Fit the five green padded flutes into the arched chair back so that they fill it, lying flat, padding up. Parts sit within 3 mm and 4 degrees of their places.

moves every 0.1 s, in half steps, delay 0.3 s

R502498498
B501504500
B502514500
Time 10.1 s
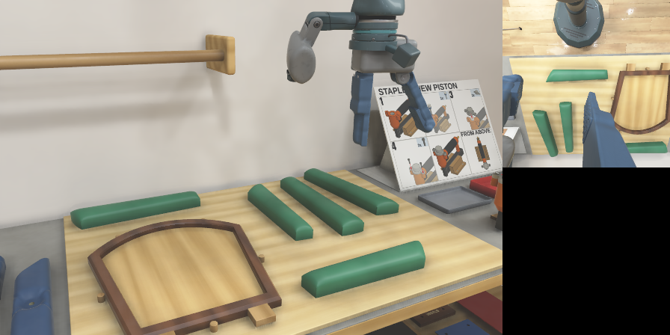C520 R546549410501600499401500488090e588426348

B504528500
B505542500
B507553501
B508561501
B509565501
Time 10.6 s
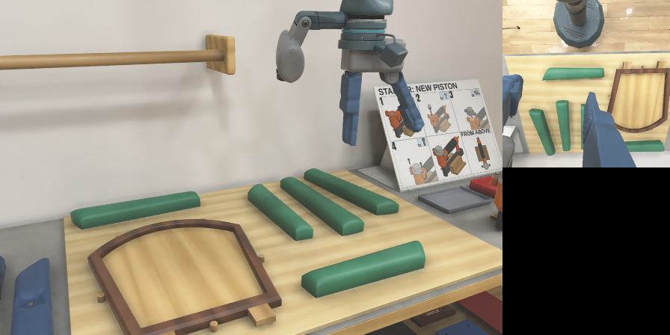C520 R540548410500600499401500488090e583426348

B508566500
B508563500
B507556501
B506546501
B504533500
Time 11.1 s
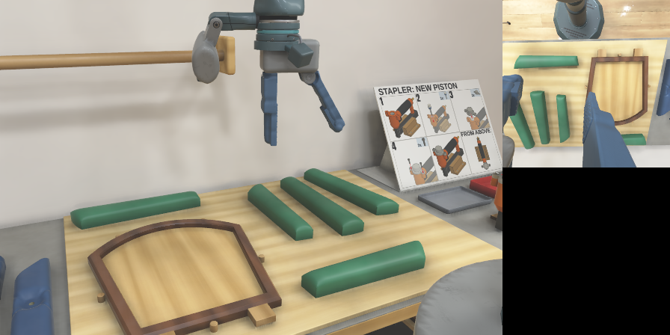C520 R508549411501600499401501488090e553426348

B502518500
hold
hold
hold
hold
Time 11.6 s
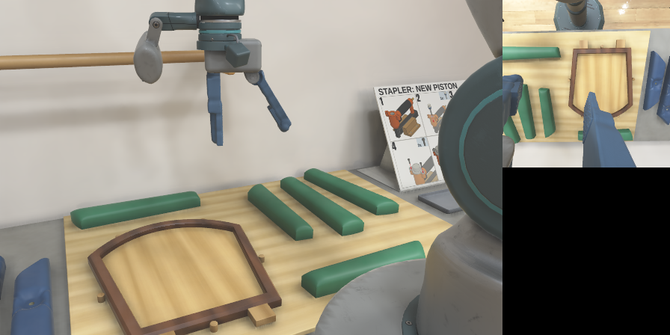C520 R490549411501600499401501488090e532425348

hold
hold
hold
R502498498
R502508498e498512504
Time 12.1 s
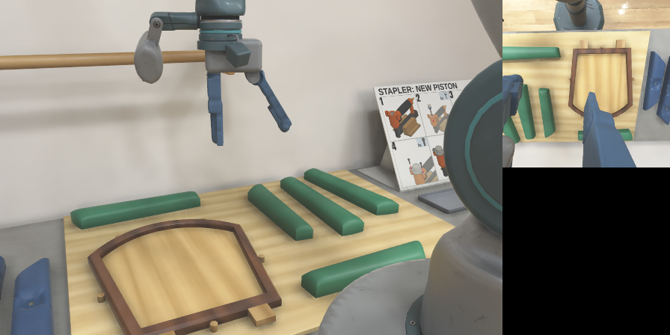C520 R490549411501600499401501488090e532426349

R502522498e498526504
R502540498e498540504
R502550498e495548507
R502552498e495548506
R502544498e498546504
R502540498e500544502
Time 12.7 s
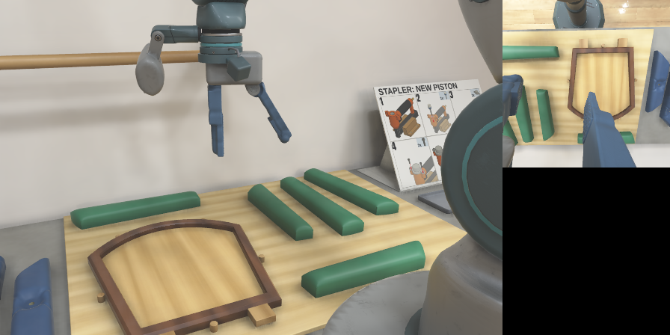C520 R490555411501600499401501488090e532430349

R502538498e500544500
R502540498e500546502
R502542498e500546502
R502536498e500544500
R502522498e502536496
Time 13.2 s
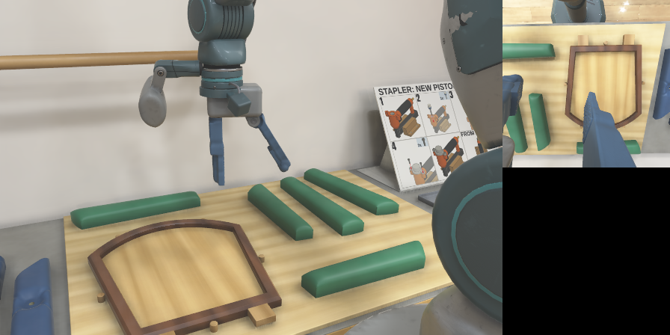C520 R490567411501600499401501488090e531441349

hold
hold
hold
hold
hold
